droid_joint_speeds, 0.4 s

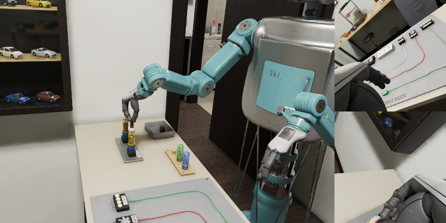R joints 45 11 -10 73 -22 -106 76, 562 -371 176, 0 0 -100, 15 -99 0, 3, tips 10 35 124, 21 45 120, 5 61 126. L joints 6 6 -18 132 -6 -96 17, 402 163 173, 0 0 -100, -100 0 0, 96, tips 15 12 123, 21 -106 124, 4 -106 125. Torso joints 366. Base. Camera 1147 507 645, -61 -69 -38, -76 64 6

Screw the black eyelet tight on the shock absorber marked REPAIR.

[0.08, -0.05, 0.14, 0.39, -0.20, -0.38, -0.35, 0.52, 0.013, -0.048, 0.001, 0.006, 0.072, 0.009, 0.004, 0.042, -0.003, 0.00, 0.00, 0.01, 0.00, 0.01, 0.01, 0.00, 0.00, 0.000, 0.000, 0.000, 0.000, 0.000, 0.000, 0.000, 0.000, 0.000, 0.001, 0.000, 0.000, 0.000]
